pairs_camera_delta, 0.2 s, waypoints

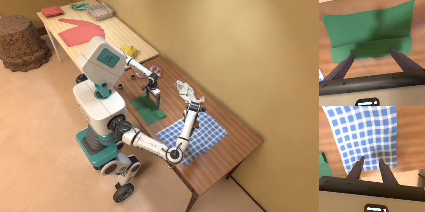R 190 173 1408, -4 64 77, 33 73 -59, 50. L -54 -36 1707, -3 64 77, -59 -63 50, 128. Base. Camera 2118, 3 -64 -77

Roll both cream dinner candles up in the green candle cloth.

R: position x=+0 y=+0 z=+0 | L: position x=+2 y=+4 z=+8 rotation rx=+0.0 ry=-0.1 rz=+0.0 | base forward=+0 left=+0 turn_left=+0.0
